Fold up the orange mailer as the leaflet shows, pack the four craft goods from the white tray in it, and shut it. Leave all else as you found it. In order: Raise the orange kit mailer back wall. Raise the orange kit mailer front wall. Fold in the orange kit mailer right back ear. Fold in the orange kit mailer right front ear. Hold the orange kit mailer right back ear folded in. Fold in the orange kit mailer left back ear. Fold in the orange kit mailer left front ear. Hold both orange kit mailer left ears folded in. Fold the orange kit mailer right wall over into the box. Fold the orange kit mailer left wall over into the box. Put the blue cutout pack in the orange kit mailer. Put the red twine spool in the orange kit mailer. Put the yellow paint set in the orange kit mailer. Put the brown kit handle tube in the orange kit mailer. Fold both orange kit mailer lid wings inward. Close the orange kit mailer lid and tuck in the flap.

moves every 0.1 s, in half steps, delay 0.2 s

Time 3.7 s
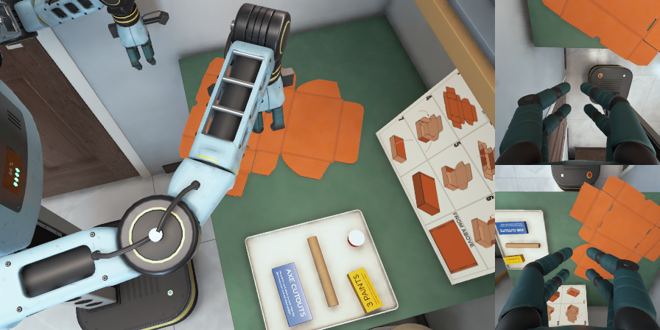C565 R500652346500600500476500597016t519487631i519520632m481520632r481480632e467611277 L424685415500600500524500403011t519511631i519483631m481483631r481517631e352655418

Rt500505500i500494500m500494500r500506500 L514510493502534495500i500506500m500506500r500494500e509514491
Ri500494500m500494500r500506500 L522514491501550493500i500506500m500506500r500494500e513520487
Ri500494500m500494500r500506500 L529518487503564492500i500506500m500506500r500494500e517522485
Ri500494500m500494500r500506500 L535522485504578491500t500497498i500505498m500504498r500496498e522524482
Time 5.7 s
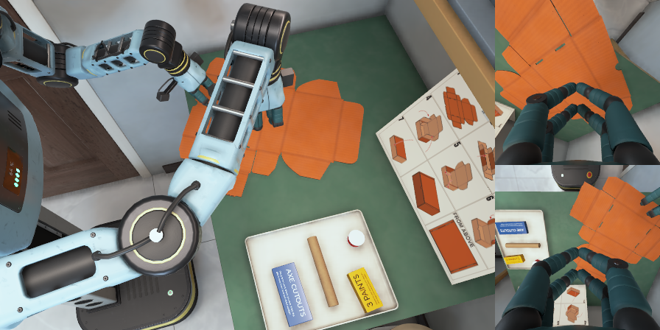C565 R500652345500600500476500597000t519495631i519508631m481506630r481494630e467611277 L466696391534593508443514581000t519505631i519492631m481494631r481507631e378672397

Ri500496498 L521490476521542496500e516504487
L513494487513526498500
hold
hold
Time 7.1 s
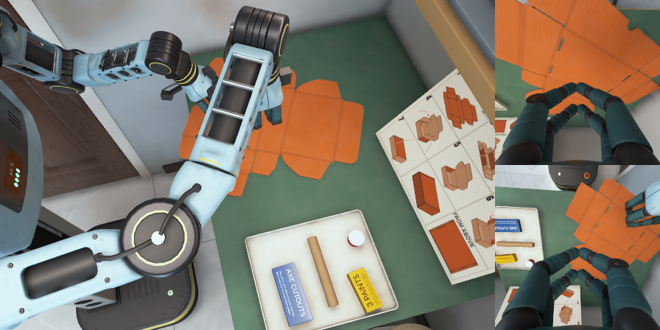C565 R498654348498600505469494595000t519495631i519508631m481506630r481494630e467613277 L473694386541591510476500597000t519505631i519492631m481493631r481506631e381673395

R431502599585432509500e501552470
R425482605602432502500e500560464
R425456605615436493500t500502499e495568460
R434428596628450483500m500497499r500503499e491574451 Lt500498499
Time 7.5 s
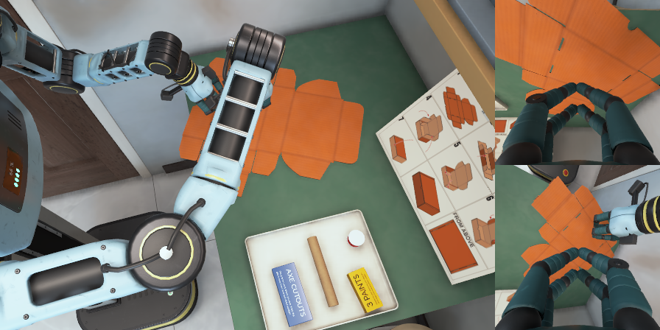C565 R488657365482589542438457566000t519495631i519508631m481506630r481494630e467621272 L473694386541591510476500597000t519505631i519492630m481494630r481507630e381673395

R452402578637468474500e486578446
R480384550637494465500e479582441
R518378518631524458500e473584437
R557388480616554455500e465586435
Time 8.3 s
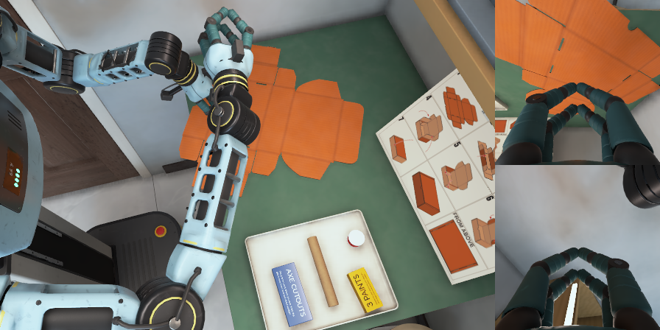C565 R485626382497493600408461494000t519495630i519508630m481507631r481493631e462642256 L473694386541591510476500597000t519505630i519492630m481494630r481507630e381673395

R610612341459616494500e439562437
R582654333432602516500e443546437
R545690332415582540500e454528440
R505708336412560565500e469508442
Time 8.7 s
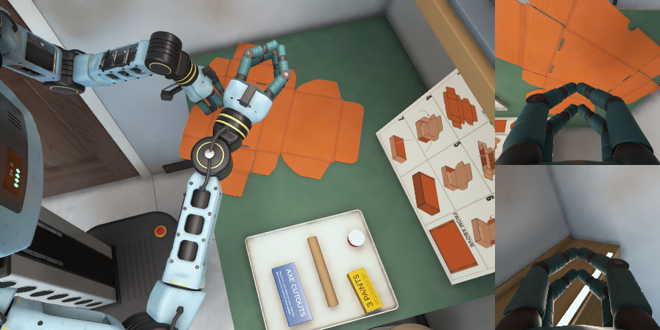C565 R510635357563488577423477559000t519495630i519508630m481507631r481493631e451654241 L473694386541591510476500597000t519505630i519492630m481494630r481507630e381673395

R469704345420542581500e484490445
R445680360434532587500e497478454
R431648376446526583500e505472462
R427614391455524576500e512470470
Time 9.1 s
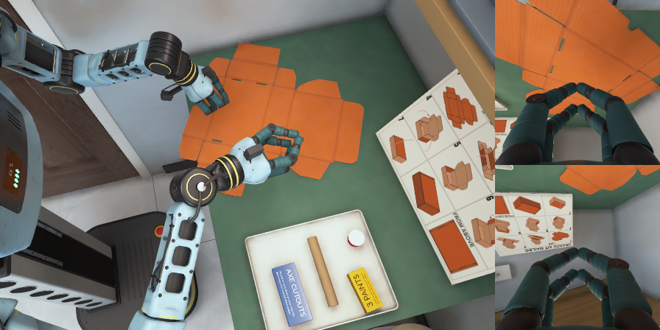C565 R513665332579536549451490587000t519495630i519508630m481507631r481493631e447655233 L473694386541591510476500597000t519505630i519492630m481494630r481507630e381673395

R430586405464522567500m500496498r500504498e512470476
R439560419472520556500e512474483
R449542434478516545500e509478487
R461526453483512533500e507484492
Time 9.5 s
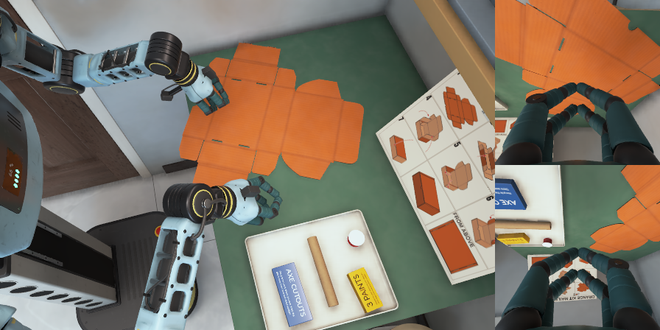C565 R501687313559577524467496594000t519495630i519508630m481507630r481493630e447651226 L473694385541591510476500597000t519505630i519492630m481494630r481507630e381673395

R474514471488508521500
hold
R495502494
hold
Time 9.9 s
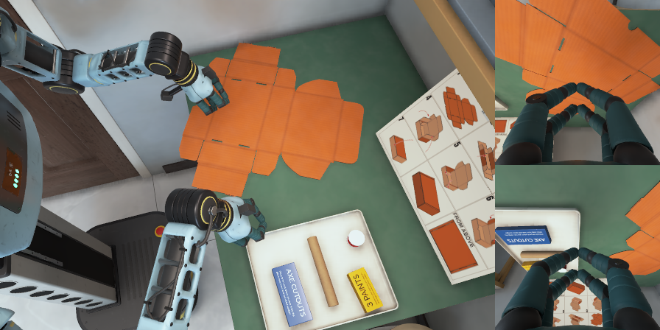C565 R493694303542590511476500597000t519495630i519508630m481506630r481494630e448647224 L473694385541591510476500597000t519505630i519492630m481494630r481507630e381673395

Rm500497499r500503499
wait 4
R499498503
hold
hold
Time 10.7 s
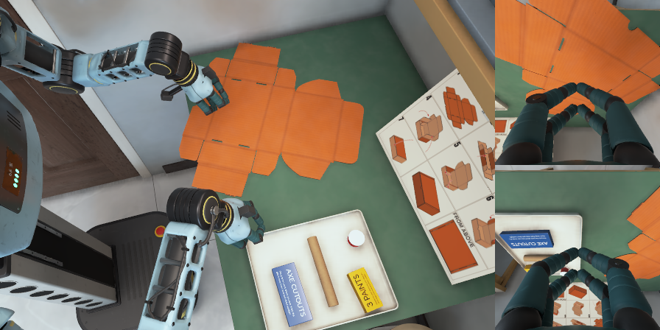C565 R493694303541591510476500597000t519495630i519508630m481507630r481493630e448647224 L473694385541591510476500597000t519505630i519492630m481494630r481507630e381673395

hold
Li500503499
B504500500
B513500501
Lt500499499 B524499503
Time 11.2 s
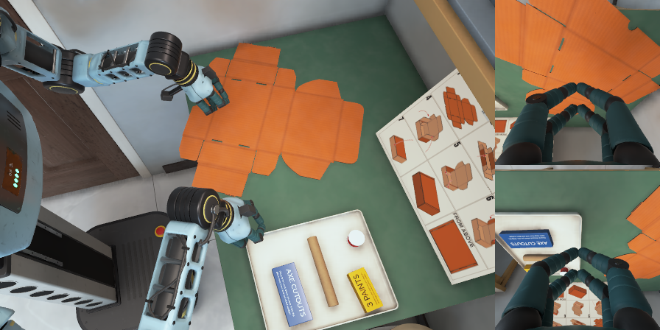C565 R493694303541591510476500597000t519495630i519508630m481507630r481493630e449647225 L473694385541591510476500597000t519505630i519492630m481494630r481507630e381673395

L505502502500500500500 B535498504
R505504502 B543498505
B549499506
Rm500496499r500504499 B551499506
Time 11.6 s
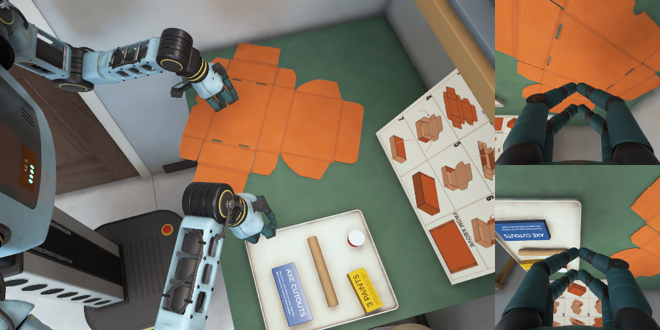C565 R504693307541591510475500597000t519495630i519508630m481507630r481493630e464647229 L483693389541591510475500597000t519505630i519492631m481494630r481507630e394673398

B551498506
L496498500t500498500 B548498506
Rm500496498r500504498 B543499505
Li500504499 B535499504
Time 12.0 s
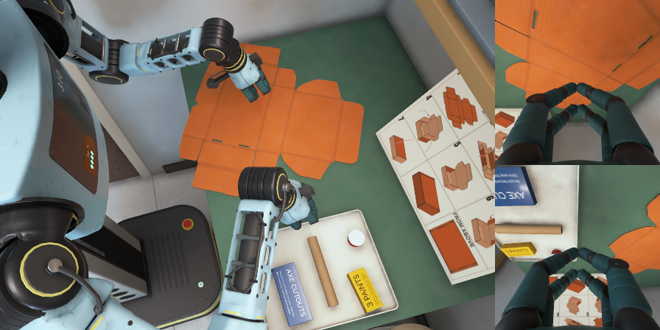C565 R524694313540591511474500596000t519495630i519508630m481507631r481493631e481648234 L502694395541591511474500596000t519506630i519492630m481494630r481507630e410673402

Lt500498499 B525499503
B513499501
hold
hold
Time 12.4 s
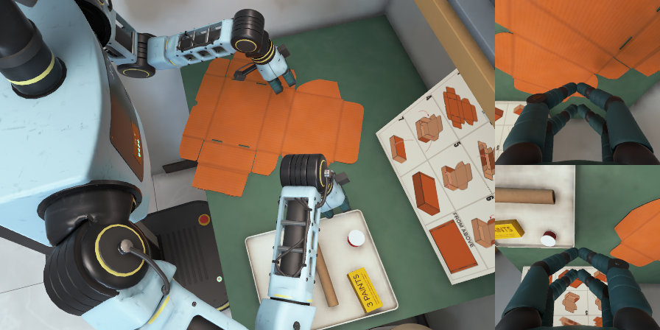C565 R540694319540591511472500596000t519495630i519508630m481506631r481494631e498647238 L516694400540591512472500596000t519505631i519492631m481494630r481507630e423673406

hold
hold
Rm500497498r500503498
hold
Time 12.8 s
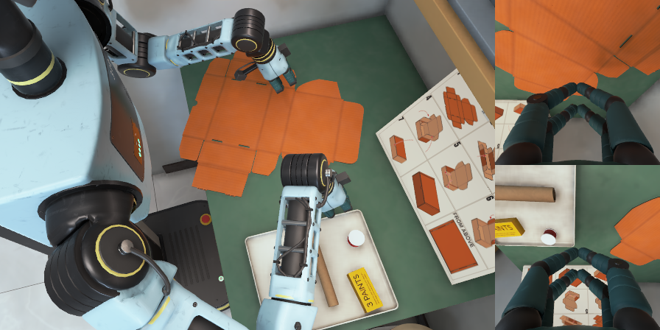C565 R539693318541591512472500596000t519495630i519508630m481506631r481494630e498648238 L516693400541591512472500596000t519505630i519492631m481494630r481507630e424673406

Ri500497499
Rm500497499r500503499 Li500503498
hold
hold
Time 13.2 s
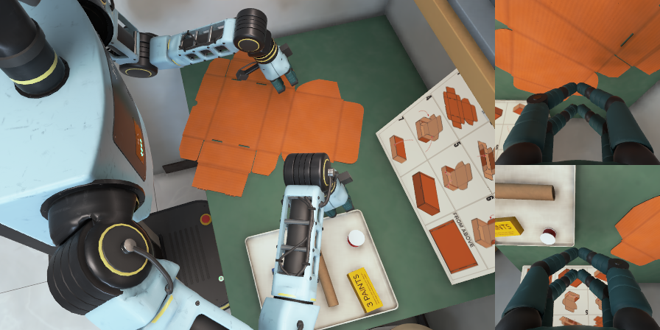C565 R540694319540591512472500596000t519495630i519508631m481507630r481493630e499648238 L517694400541591512472500596000t519505630i519492631m481494630r481507630e424673406

hold
R462510519501504497500 L503512537504504498500
R426522540500510496500 L507524572504508496500
R396532557502512495500 L508534601506510495500
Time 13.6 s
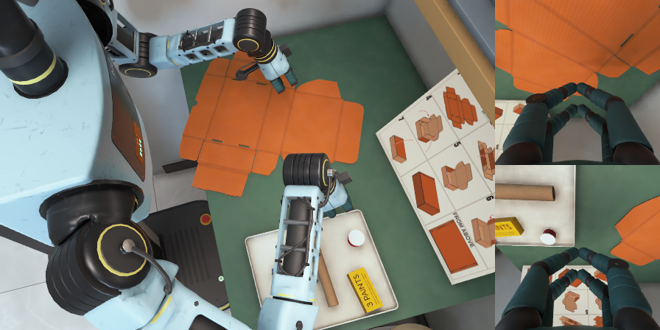C565 R540694319540591511472500596000t519495630i519508631m481507630r481493630e499648238 L517694400540591512472500596000t519505630i519492630m481494630r481507630e425673406

R388534563501514493500 L509538612506512495500
R387534561501514493500 L510538614508512494500
R387534561501514493500m500496499r500504499 L511538611508512494500
R388536558502514495500 L510538609510512493500e490484530
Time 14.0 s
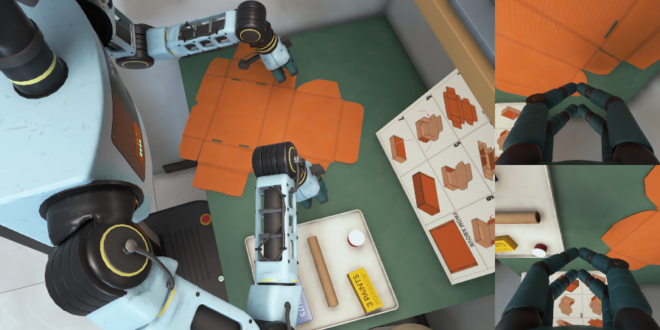C565 R526698326544590509478500598000t519495630i519508631m481507630r481493630e496654245 L518699414543590512478498597000t519505630i519492630m481494630r481507630e421670412

R390538558502514495500 L510542605508510494500
R401546552502512495500 L509550594506508495500
R415558545502510495500 L509558576504506496500
R443566529 L506562553
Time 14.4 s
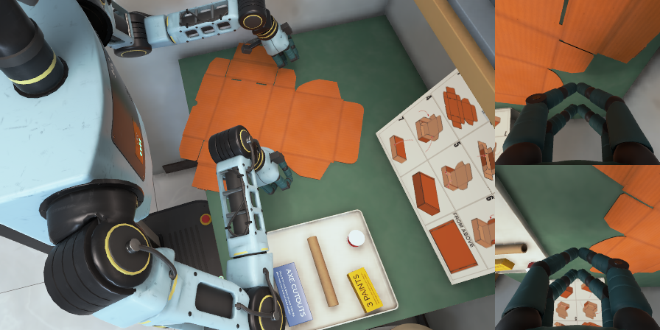C565 R508705337548588506487501599000t519495630i519508631m481507631r481493631e491663258 L521706432547588513484494599000t519505630i519492630m481494630r481507630e420667418

R471566513 L505558531
R489558501 L502548513
R496546497i500496498 L499538503
R498530496 L497524499502500499500i500504499
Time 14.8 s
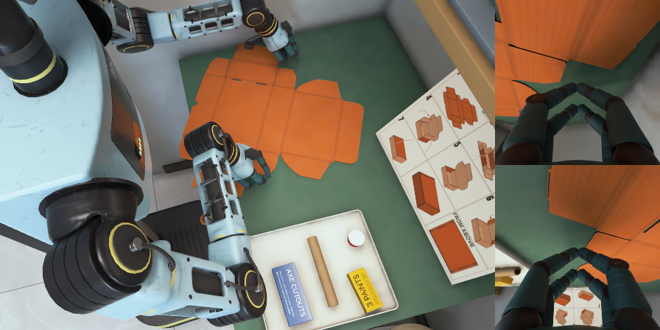C565 R497716343550586504491501600000t519495630i519508631m481507631r481493631e484669266 L523717443548587513487493599000t519505630i519492630m481494630r481507630e422666419

hold
hold
Rt500506497i500491496m500491495r500509495
Rt500510495i500485493m500485492r500515492 Li500503499
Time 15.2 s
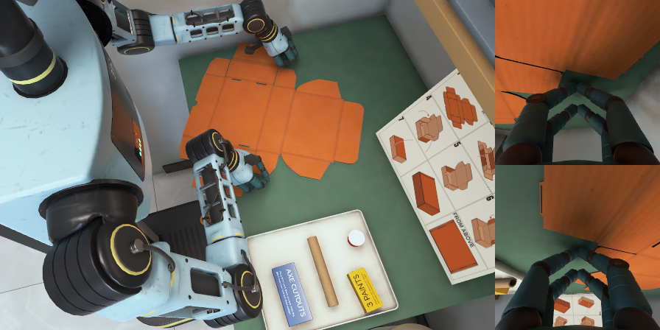C565 R497721343550586504491500600000t518495630i519508630m481507631r481493631e483669266 L523721444549586513487492599000t519505630i519492630m481494630r481507630e422667419

L499504498
Ri500484493
hold
R499502498t500510496
L497504499
R497502499i500484493m500485493r500515493 Li500502499
L496504500
R496502500
hold
R495502498 L495504498
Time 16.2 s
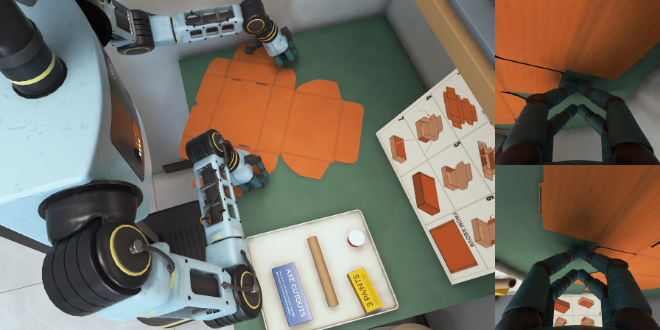C565 R497721343550587504491500600000t518496630i519507630m481505630r481495630e483669266 L523721444549586513487492599000t519505630i519492630m481494630r481507630e422667419

R495502498
L494502501
R496502500 Lt500499499
R496502500 L496502500
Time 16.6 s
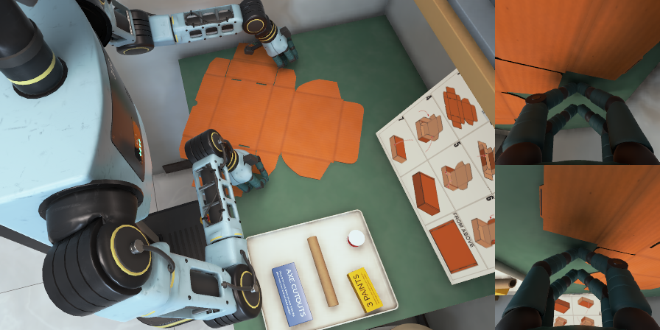C565 R497721343550587504491500600000t518496630i519507630m481505630r481495630e483669266 L522721444549586513487492599000t519505630i519493630m481494630r481507630e421667419

L496502500
R496502500
R495502498 L495502498
L495502498
R495502498
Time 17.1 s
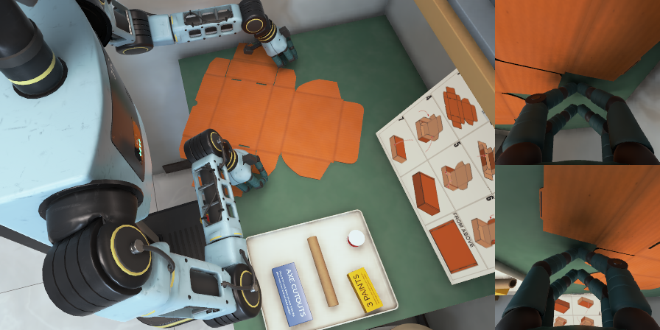C565 R496721343550587504491500600000t518496630i519507630m481505630r481495630e483669266 L522721444549586513487492599000t519506630i519493630m481494630r481507630e421667419

R489502501 L487502502
R477502503 L471502505
R477502494500496500500 L450502503500498500500
R489502474500490500500 L428502494497496499500t500498500e431498497
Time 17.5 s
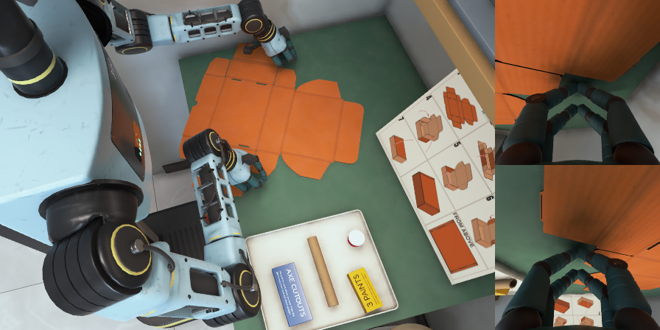C565 R495721343550587504491500600000t518496630i519507630m481505630r481495630e482670266 L521721444549586513487492599000t519506630i519493630m481494630r481507630e420667419

R508502453500484500500 L409502483e414496490
R525502434500478500500 L401502476496494500500
R521502436498480501500 L396502472496494500500t500498499
R503502453498486501500e518480451 L396502472494494501500
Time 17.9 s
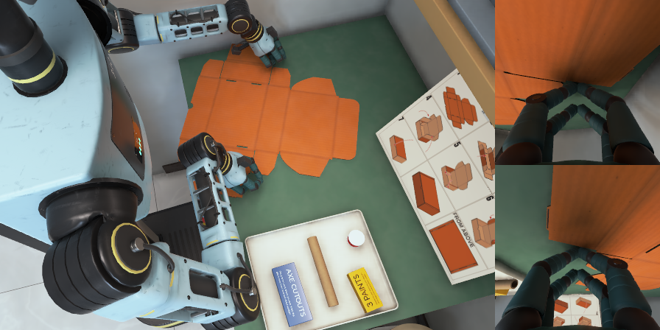C565 R494721340550587508485500599000t518496630i519507631m481505630r481495630e484668259 L509721444549586513485494599000t518506631i519493630m481494630r481507630e406666418

R490502476 L396502472494494501500t500494497i500508497m500509496r500491496
L394502473494494501500t500490495i500514493m500515492r500485492
R493502495 L394502473496494500500t500490495i500515493e406468464
L393502471496494500500t500490496e410464458
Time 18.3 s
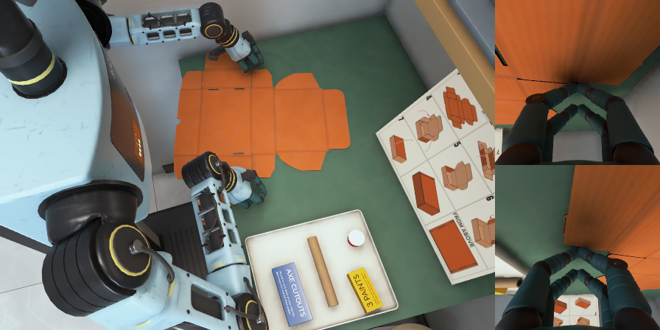C565 R495721333548587511478500597000t518496630i519507631m481505630r481495630e486666253 L494721440549586512482496598000t518505630i519493630m481494630r481506630e393663417

L406502473496494500500t500490496
L424502478t500489496
L448502486m500515493r500485493
Lt500496498i500506498m500506498r500494498
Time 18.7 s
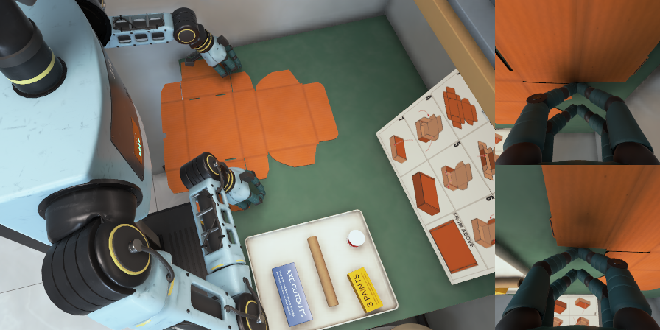C565 R494721333548587511477500597000t518496630i519507631m481505630r481495630e486666253 L477721436549586511478499598000t518505630i519494630m481495630r481506630e378657411

L487502496t500498499i500503499m500503499r500497499
Lt500499499m500503499r500497499
Li500503499
hold
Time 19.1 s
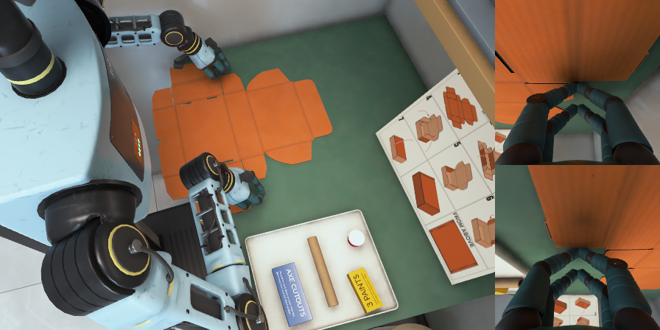C565 R494721333548587511477500597000t518496630i519507631m481505630r481495630e486666253 L471721434549586511477500597000t518505631i519493630m481494630r481506630e373654408

Lm500503498r500497498
hold
R500502496 L498502496i500502499
R502502486 L501502488r500497499
R504502476 L504502478m500503499
R506502468 L506502468t501496498i500504498m500505498r500495498
R508502467 L507502465t501493496i500510495m500511494r500489494
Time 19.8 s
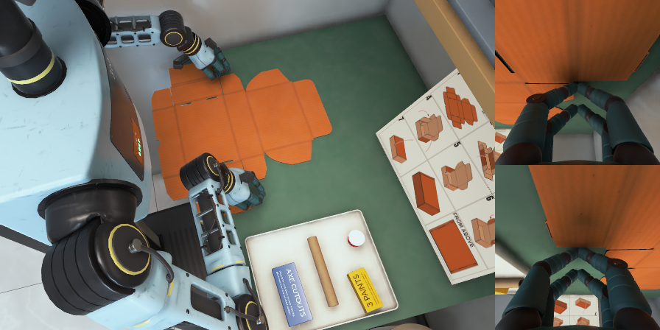C565 R494721331548587511477500597000t518496630i519507631m481505630r481495630e486665251 L471721433549587511477500597000t518506631i519493630m481494630r481507630e373654408

L505502475t501491495i500513493m500514492r500486492
R504502487 L504502485t500497499i500503499m500505498r500495498
Lt500499500i500500499m500501500r500499500
Rt500508497i500488495m500489495r500511495 Lt500499500i500499500
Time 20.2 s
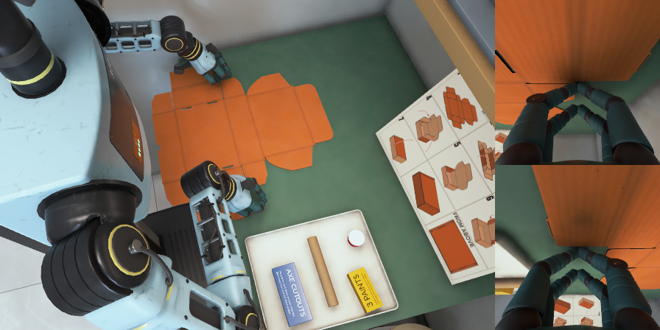C565 R495721328548587511477500597000t518496630i519507631m481505630r481495630e486664248 L472721429549587512477500597000t519505630i519494629m481495629r481506629e373655406

Rt500502499i500496498m500497498r500503498 Lt500499500m500502499r500498499
Rm500498498r500502498 Lt500496498i500506497m500507496r500492496
Rt500506497i500490496m500492496r500508496 Lt500492496i500512494m500513493r500487493
Rt500510495i500484493m500486493r500514493 Li500512494m500513493r500487493
R503488496i500484492m500485493r500515493 L504484491t500495498i500508497m500508496r500492496
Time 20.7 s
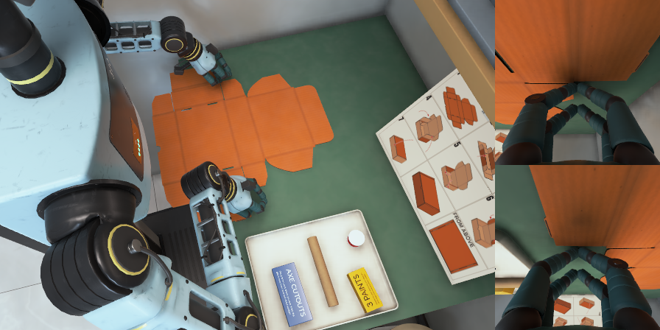C565 R495721327548587511477500597000t518496631i519508631m481506630r481494630e486664247 L472721429549587511477500597000t518505630i519493629m481494630r481506630e373655406

R505462497t500510495i500484492 L511454477t500501500i500499500m500500499r500500499
R505434497t500511495i500484492 L515428454t500504502i500495503m500497502r500503502e495502487
R499416498 L516418429i500495502e496508475
R496426497 L511430429t500501501i500497501
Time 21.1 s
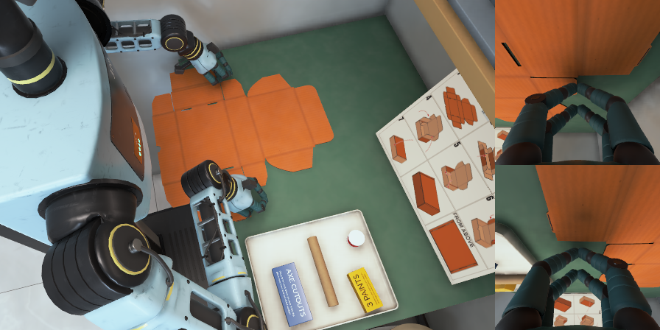C565 R496717327548587511477500597000t518496630i519507631m481505630r481495630e486663247 L473717427549587511477500597000t518506630i519492629m481493629r481507630e373655406

R496452497 L507456452i500501500m500501500r500499500
Lt500498500m500502500r500498500
Rt500507496i500488494m500490495r500510495 L501494493t500501500i500498500m500499500r500501500
Rt500502499i500496498m500498499r500502499 Lt500497498i500504498m500505497r500494497
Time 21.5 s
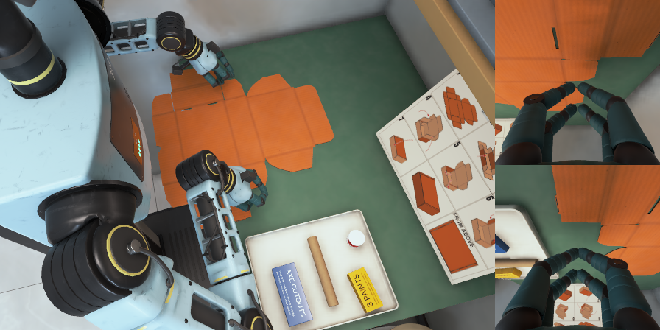C565 R496706327548587511477500597000t518496631i519507631m481506630r481495630e488662247 L475706417549587512477500597001t518508631i519490631m481492631r481508631e372657402

R497500499t500501499 Lt500492496i500511495m500512494r500488494
Ri500496498 Lt500490495i500515493m500515492r500485492
Ri500496498 Lt500495497i500508496m500510495r500490495
Lt500501500i500499500m500502499r500498499
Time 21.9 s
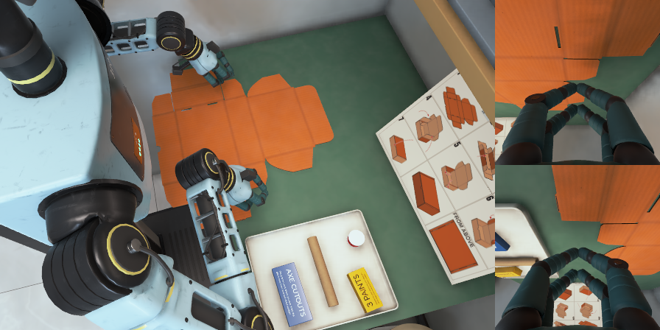C565 R495706327548587511477500597000t518495631i519508631m481507630r481493630e488662247 L475706417549587511477500597000t518504629i519493629m481494630r481506630e372657402

Lm500501499r500499499
B497499505
Lt500498500i500503499m500505498r500496498 B487495518
Lt500494497i500509496m500510495r500490495 B475489535
Lt500492496i500513494m500513493r500487493 B465483550
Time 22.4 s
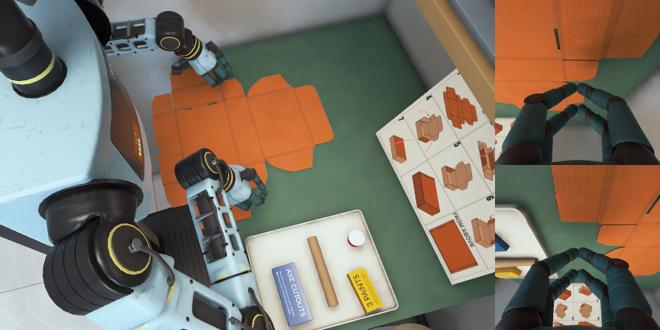C565 R495706328548587511476500597000t518495631i519508631m481507630r481493630e488662248 L473706417548587512476500597000t518506630i519491629m481493630r481507630e371657402

Rt500502499 Lt500495498i500508497m500509496r500491496 B459480559
Ri500497498 Lt500501501i500499500m500501500r500499500 B458480561
L504500498 B462482555
Lm500501499 B470486543
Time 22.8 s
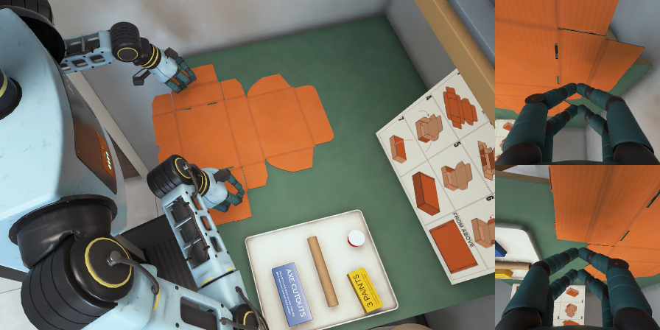C565 R479706327546587519461500592000t518495631i519508631m481507630r481493630e486662247 L444706412546587519462500592000t518505629i519493629m481494629r481506629e349656384

Lt500498499i500503499m500504498r500496498 B481491526
Lt500494497i500510496m500510495r500490495
Lt500492496i500513494m500513493r500487493
Lt500497498i500505498m500505497r500495497
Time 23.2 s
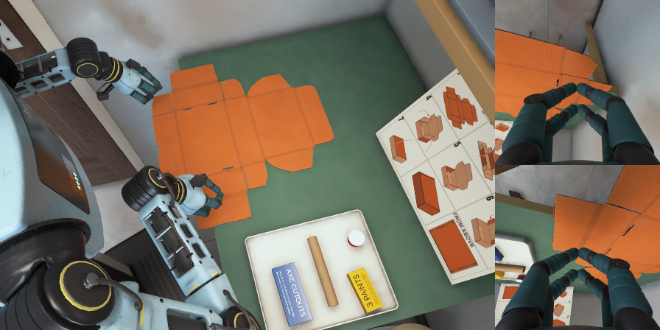C565 R469706325544587524452500587000t518495630i519508630m481507630r481493630e485662247 L425706405544586525452500587000t518505630i519492629m481494629r481506630e330657364

Lt500501500i500499500m500500499r500500499
Lm500499500r500500499
Lr500499500
Lt500499500i500502500m500502500r500498500
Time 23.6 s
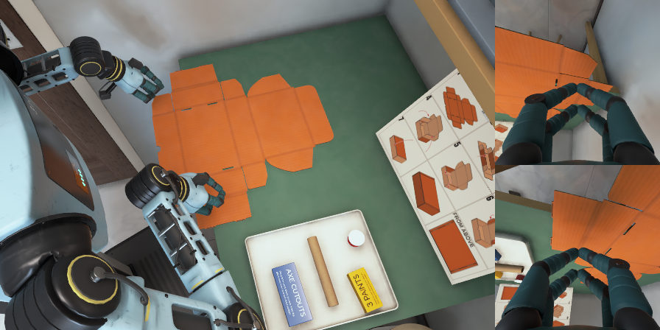C565 R470706326543587524452500588000t518495630i519508630m481507630r481493630e485662247 L426706407544587524452500588000t518506630i519492629m481493629r481507629e331657364

Lt500495498i500508497m500509497r500492497
Lt500492496i500512494m500513493r500487493
Rr500502499 Lt500493497i500510495m500510495r500490495
Rm500498499 Lt500500501i500499500m500499500r500499500
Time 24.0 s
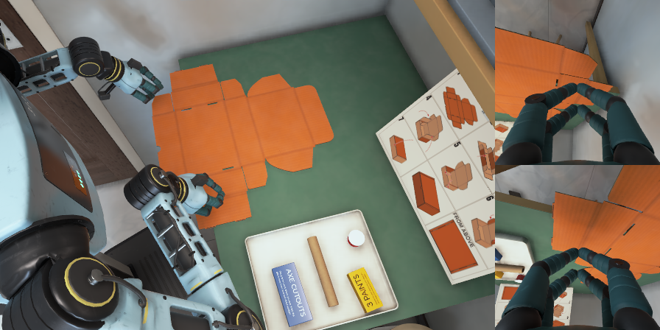C565 R470706326544587524452500588000t518495630i519508630m481507630r481493630e485662247 L426706406544587524452500588000t518505629i519493629m481495629r481506629e331657364

Lt500501500r500501500
Lt500501500
R504500500503502505500 L508500485503504496500t500501500i500499500
R516500501507506519500 L528502450505510488500t500508501i500494501m500493501r500507501
R525498501511510530500m500497498r500503498 L551504414509518478500t500516502i500486502m500483502r500517502
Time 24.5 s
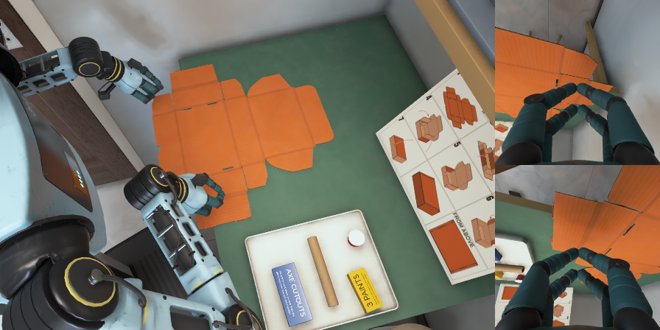C565 R470706326543587524452500588000t518495630i519508630m481507630r481493630e485662247 L426706406544586524452500588000t518506630i519491629m481493629r481508629e331657364

R534498501514514540500 L565506389511524472500t500519501i500483502m500480502r500520502e501502444
R537498502514516542500m500497499r500503499 L569506380512526470500i500487501r500514501e503504440
R538500503515516544500 L571506379512528470500i500493500m500493500r500507500e508504440
R536500504515516544500 L566510386510526470500t500501500
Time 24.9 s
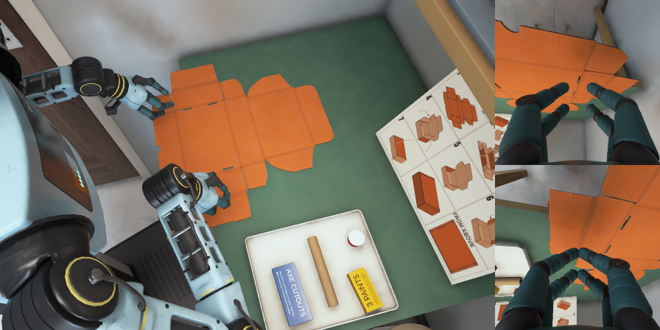C565 R474706327527592527460485590000t518495630i519508630m481507630r481493630e487658241 L435707390558578523463500593033t518525631i519476631m481475631r481525631e331657356

R538500503515516544500 L556524402509522473500
R538500503515514544500 L540540424505516479500r500499500
R538500503515514544500 L521554453
R536500504515516544500 L508556476502506495500m500501500
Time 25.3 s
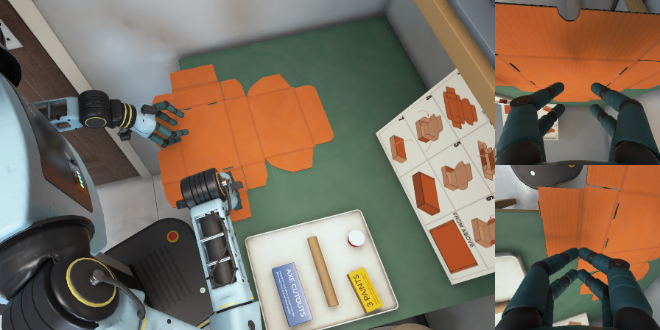C565 R480707327506594534474469591000t518495630i519508630m481507630r481493630e489653234 L446711374571568519474500597037t518526631i519473631m481473631r481528631e333658348

R536500504515516544500 L501544493i500501500
R536500504515516544500 L499530498
R536500504515516544500 L497520499
R536500504517516543500 L497516499
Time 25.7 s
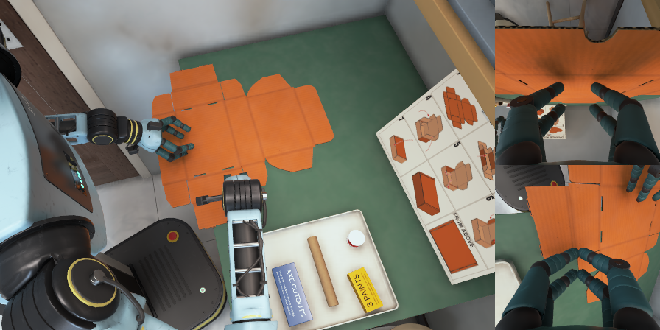C565 R486707328485590542492457590000t518495630i519508630m481507630r481493630e490650229 L447718371573566518477500597036t518526631i519474631m481473631r481527631e335660347

R536500504517516543500 L498514501
R538500503517516543500m500496499r500504499 L498514501
R536500504515516544500 L500512500i500499500
R534502505515516544500 L500512500
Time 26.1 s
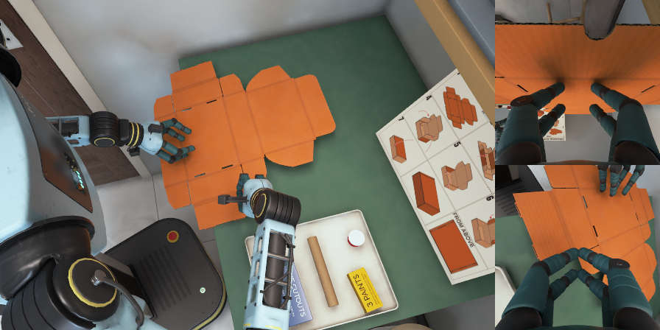C565 R492707329468579552512449585000t518495630i519508630m481507630r481493630e489650228 L447721371573566517477500597036t518526631i519474631m481474631r481527631e335660348

R534502505514516542500
R534502505514516542500
R533502503514516542500
R531504504515516544500
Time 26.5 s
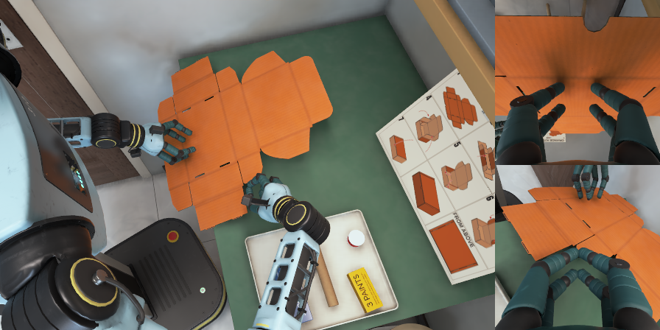C565 R497707330456566561530447579000t518495630i519508630m481507631r481493631e488651230 L447722371573566518477500597036t518526631i519474631m481474631r481527631e336661348

R531504504515516544500
R533504503515516544500 Li500499501
R533504503514516542500
R531504504514516542500 Lt501500500
